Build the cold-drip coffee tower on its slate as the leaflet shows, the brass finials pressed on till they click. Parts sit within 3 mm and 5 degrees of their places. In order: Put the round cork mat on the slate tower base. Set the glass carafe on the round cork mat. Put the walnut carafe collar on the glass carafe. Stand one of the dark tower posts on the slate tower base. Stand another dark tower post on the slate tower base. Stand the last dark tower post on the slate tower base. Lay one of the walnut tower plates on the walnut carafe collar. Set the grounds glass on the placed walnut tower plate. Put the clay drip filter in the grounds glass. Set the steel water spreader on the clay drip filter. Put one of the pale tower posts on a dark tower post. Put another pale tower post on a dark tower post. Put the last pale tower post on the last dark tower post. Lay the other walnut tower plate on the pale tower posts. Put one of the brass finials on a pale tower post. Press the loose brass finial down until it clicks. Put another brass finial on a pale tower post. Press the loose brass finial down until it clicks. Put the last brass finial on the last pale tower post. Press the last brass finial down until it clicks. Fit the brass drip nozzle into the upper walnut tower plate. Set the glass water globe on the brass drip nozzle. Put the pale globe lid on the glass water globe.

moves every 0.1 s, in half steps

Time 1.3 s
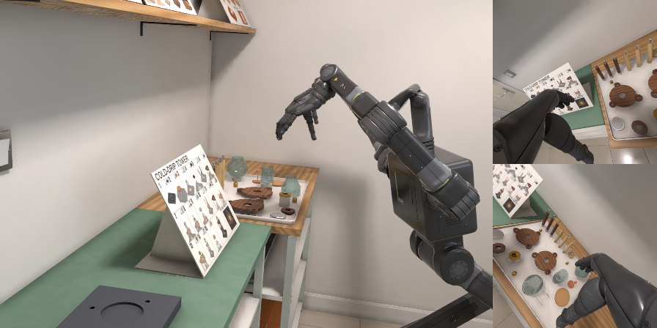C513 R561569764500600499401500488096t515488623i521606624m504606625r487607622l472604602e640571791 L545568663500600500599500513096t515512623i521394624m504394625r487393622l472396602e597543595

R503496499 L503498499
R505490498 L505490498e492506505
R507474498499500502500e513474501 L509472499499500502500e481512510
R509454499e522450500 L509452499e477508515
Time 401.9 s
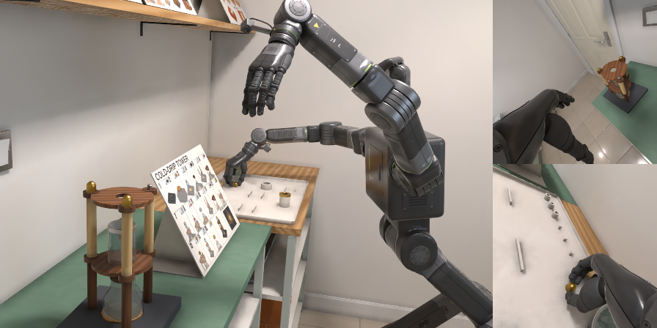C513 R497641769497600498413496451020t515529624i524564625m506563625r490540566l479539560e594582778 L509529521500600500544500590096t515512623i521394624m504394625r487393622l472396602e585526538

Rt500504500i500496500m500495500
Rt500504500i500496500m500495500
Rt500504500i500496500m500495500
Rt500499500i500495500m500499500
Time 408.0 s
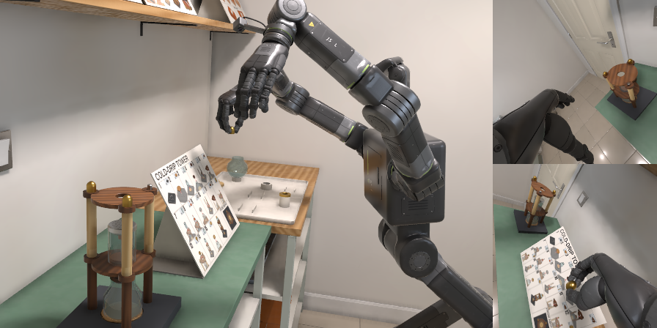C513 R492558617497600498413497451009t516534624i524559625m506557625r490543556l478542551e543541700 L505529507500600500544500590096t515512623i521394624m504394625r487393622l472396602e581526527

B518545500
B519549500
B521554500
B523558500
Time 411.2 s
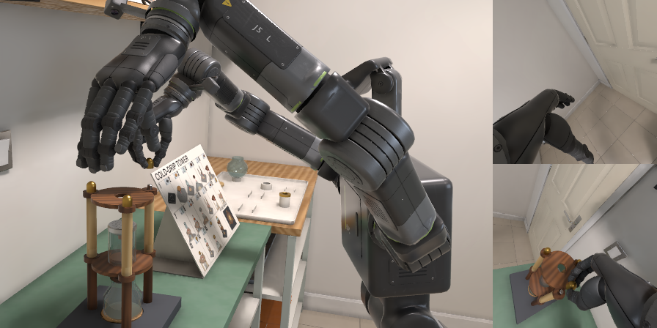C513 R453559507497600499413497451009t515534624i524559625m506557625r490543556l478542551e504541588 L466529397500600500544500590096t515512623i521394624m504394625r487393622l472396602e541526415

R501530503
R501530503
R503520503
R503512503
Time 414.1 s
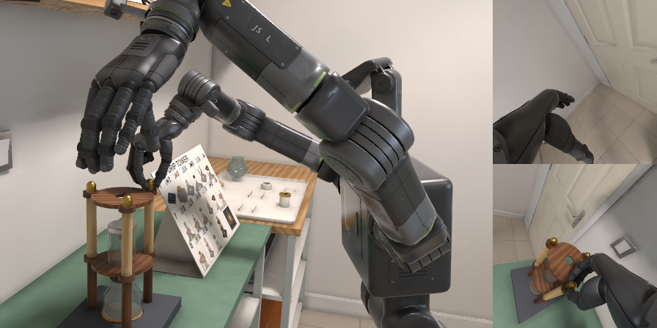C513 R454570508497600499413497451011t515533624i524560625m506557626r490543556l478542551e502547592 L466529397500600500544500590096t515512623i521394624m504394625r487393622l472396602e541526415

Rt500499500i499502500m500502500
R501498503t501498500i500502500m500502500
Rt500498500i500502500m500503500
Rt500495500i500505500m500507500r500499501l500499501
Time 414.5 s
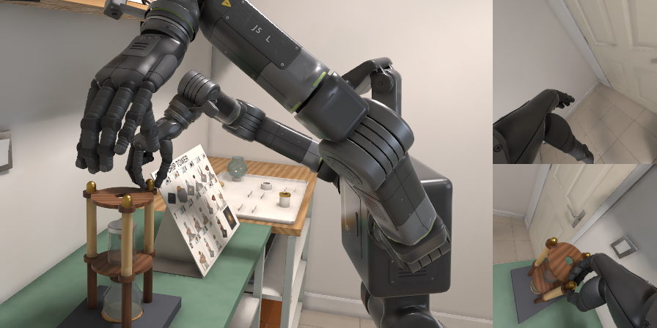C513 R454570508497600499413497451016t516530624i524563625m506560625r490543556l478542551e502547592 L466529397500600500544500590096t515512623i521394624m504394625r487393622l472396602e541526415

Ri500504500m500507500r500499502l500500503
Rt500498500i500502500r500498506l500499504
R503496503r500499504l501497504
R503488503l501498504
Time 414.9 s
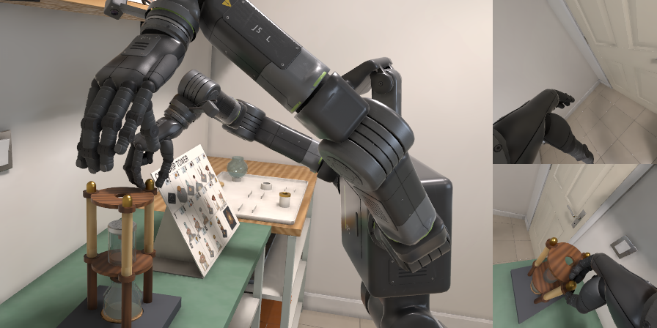C513 R454570508497600499413497451024t515527624i524566625m506566625r490541561l478539556e502547592 L466529397500600500544500590096t515512623i521394624m504394625r487393622l472396602e541526415

R503478503t500503500i500498500m500497500r500500505l501499504
R502470501t500504500i500496500m500495500
R500472500t500504500i500496500m500495500
R500480500t500504500i500496500m500495500
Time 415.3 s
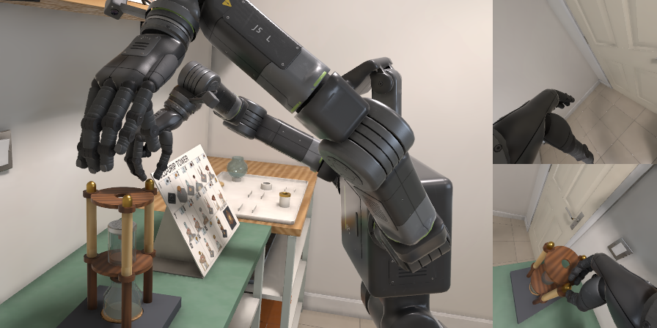C513 R454565508497600499413497451015t515531624i524562625m506561626r490541566l479539559e502545591 L466529397500600500544500590096t515512623i521394624m504394625r487393622l472396602e541526415

Ri500496500m500495500
Rt499503500i500496500m500494500
Rt499503500i500495500m500494500
Rt500504500i500495500m500494500
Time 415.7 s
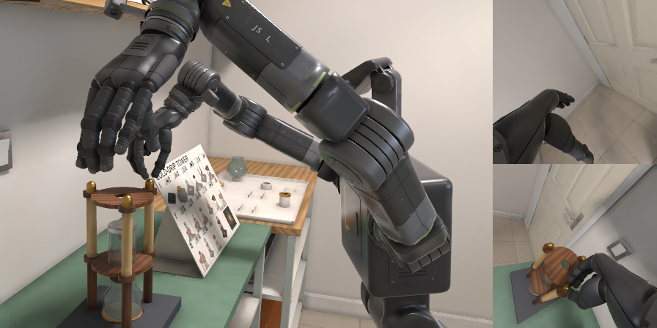C513 R454564508497600499413497451005t515535624i524557625m506554626r490541566l479539559e502545590 L466529397500600500544500590096t515512623i521394624m504394625r487393622l472396602e541526415

Rt500504500i500495500m500495499
Rt500504500i500495500
Rt500504500i500496500m500499500
Rt500504500
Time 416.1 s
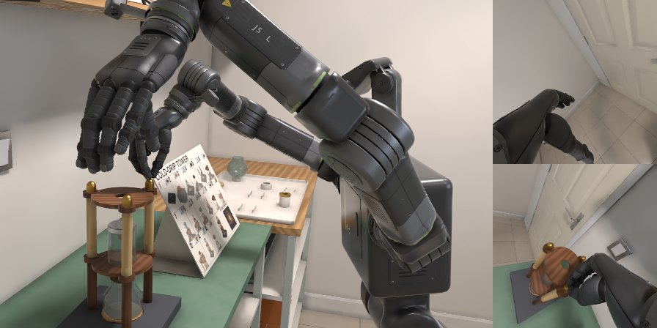C513 R454564508497600499413497451000t515540624i524551626m506551625r490541566l479539559e502545590 L466529397500600500544500590096t515512623i521394624m504394625r487393622l472396602e541526415

R503500503t500502500
R503504503t500505499i499497499m500497499
R501510503t501511496i498494498m499494497r500500497l500501498
R502510501t502517493i497491496m499492495l501500497e500504504
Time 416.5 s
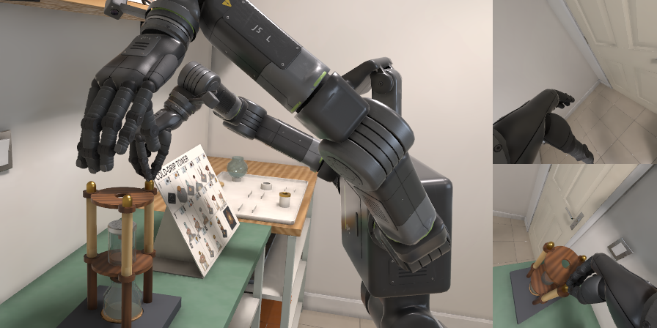C513 R453565508497600498413496451000t515542624i524550625m506550625r490541564l478539558e502545591 L466529397500600500544500590096t515512623i521394624m504394625r487393622l472396602e541526415

R504512501t502514494i498493497m499493496r500500497l501501497e499502502
R503516503t501508497i499495498m500495498r500500497l501501498e499504504
R501520503t501505498m500497499l500500498
R499524502i499496499r500501498l500500498
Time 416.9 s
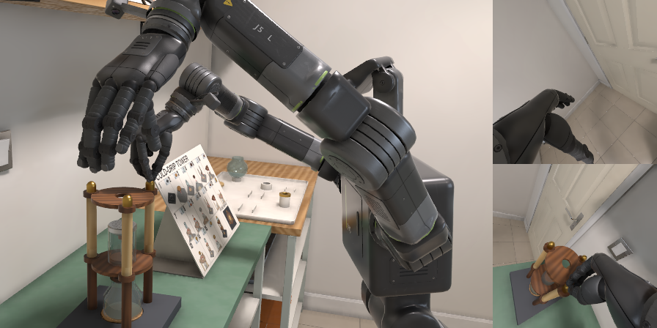C513 R454566508496600498413495451000t515541624i524549625m506548624r490541561l479540555e503545591 L466529397500600500544500590096t515512623i521394624m504394625r487393622l472396602e541526415

R499528502501500498500l500500499
R499498502500500500500
R501498503501500498500r500500501l500500501
Rm500498499
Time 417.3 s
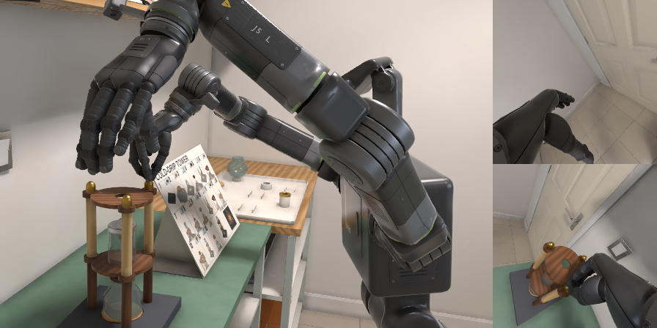C513 R453566507496600498413496451000t515541624i524549625m506549624r490541561l478540555e502545591 L465529397500600500544500590096t515512623i521394624m504394625r487393622l472396602e541526415

Rt501508498
Rt501506498m500497499
R503500503
R501498503
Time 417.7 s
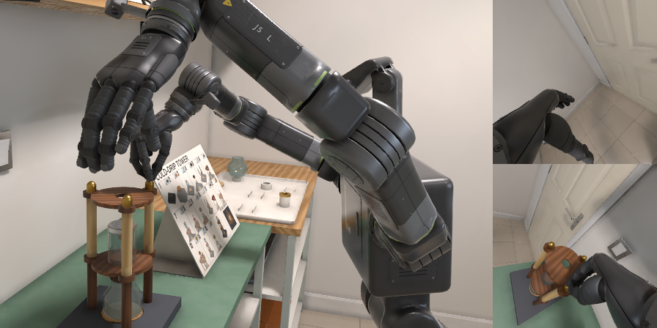C513 R454566508496600498413496451000t515542624i524549625m506549625r490541561l478540555e502545591 L466529397500600500544500590096t515512623i521394624m504394625r487393622l472396602e542526415

R501490503501500498500t501507498m500498499
R502480501t501508497i499496498m500497498r500500499l501500499
R504480501t501510497r500500498
Rt501511497i498495498m499496498r500501497l501501498
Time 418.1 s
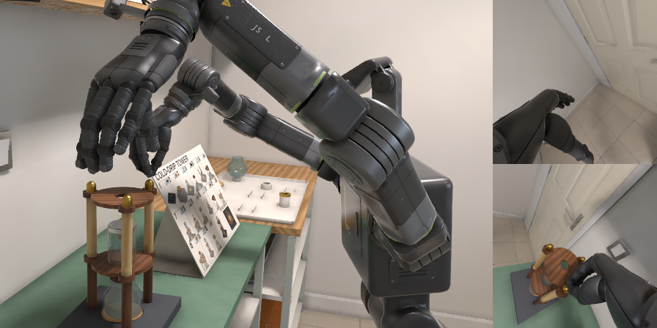C513 R454563507497600498413497451000t515542624i524549625m507549625r490541560l479540554e503544590 L466529397500600500544500590096t515512623i521394624m504394625r487393622l472396602e542526415

R503496503t501511496i498495498m499495497l500501498
Rt501512496r500501498
Rt501512495i498494497
Rt501514495i498493497m499493497l500500499
R503496503t502514494m499493496
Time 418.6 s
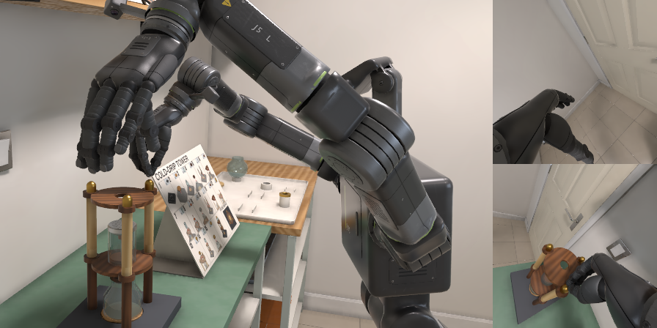C513 R454563508497600498413497451000t515544624i524550625m506549625r490542558l478541552e503544590 L466529397500600500544500590096t515512623i521394624m504394625r487393622l472396602e542526415

R503486503t501505498i499500500m500501499r500500501l500500501
R505476508t500484501i501516502m501520502r500499504l501498503
R514468529502500501500t500472501i503530501m500533502l501498505
R525468557t500469501i501525501m500525501r500498507l500499503
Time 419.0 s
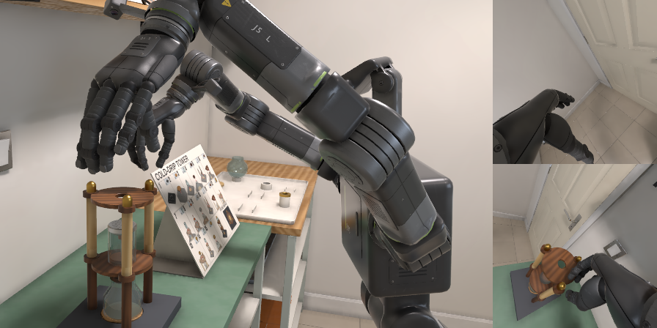C513 R455559511497600499413497451033t515525625i526571627m506574627r490541561l479539556e504542591 L466529397500600500544500590096t515512623i521394624m504394625r487393622l472396602e542526415

R538482584i499516499m499515499r500499505l500500502e521496577
R545502599i498507499m500504499r500499503l500500502
R548518607i499503499m500502499r500500501
R547526606l500500502
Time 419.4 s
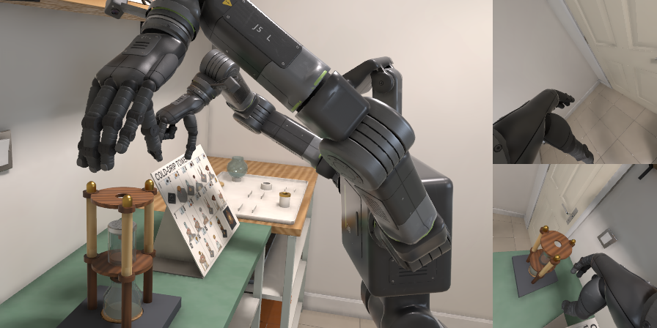C513 R464560531496600499413496451055t515511624i524582626m506582625r490540566l478539558e509544610 L466529397500600500544500590096t515512623i521394624m504394625r487393622l472396602e542526415

R547530604
R546530602
R547530604e558536593
R547528604e566538590
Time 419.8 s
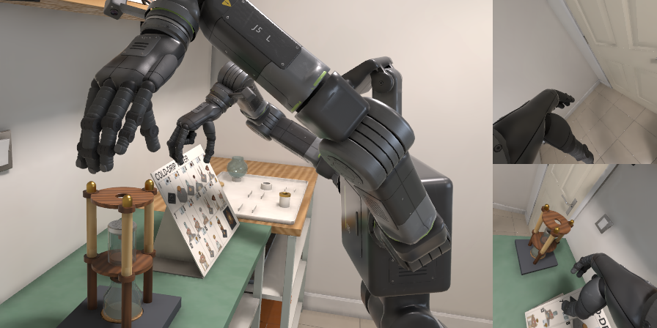C513 R473566552496600499413496451056t515511624i524582626m506582625r490540566l478539559e519552630 L466529397500600500544500590096t515512623i521394624m504394625r487393622l472396602e542526415

R549530605e572540584
R548530602e579542578
R545528604499500497500e588542573
R545530604e593542564 L502500501
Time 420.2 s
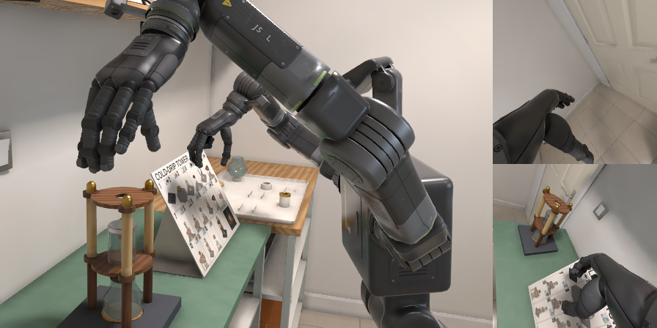C513 R483572573497600498413496451056t515511624i524582626m506582625r490540566l478539559e535560647 L466529397500600500544500590096t515512623i521394624m504394625r487393622l472396602e541526415

R546530602501500498500
R548528602
R547528600
R546528602
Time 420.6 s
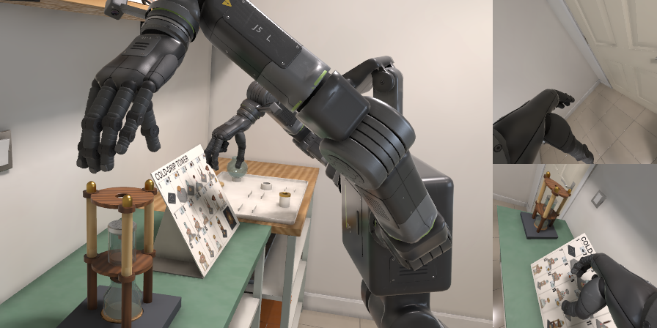C513 R492579594497600499413497451056t515511624i524582626m506582625r490540566l478539559e557569657 L466529397500600500544500590096t515512623i521394624m504394625r487393622l472396602e541526415

R548530602
R548530602
R546528602e606532505
R544528601e594530496
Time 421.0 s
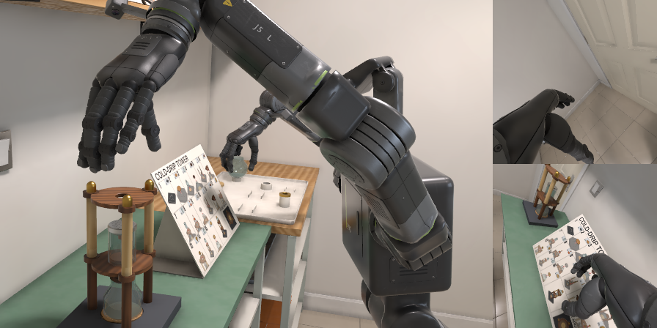C513 R502585616497600499413497451056t515511624i524582626m506582625r490540566l478539559e581576660 L466529397500600500544500590096t515512623i521394624m504394625r487393622l472396602e541526415

R544528601e585528490
R544530601
R545530604
R546530602
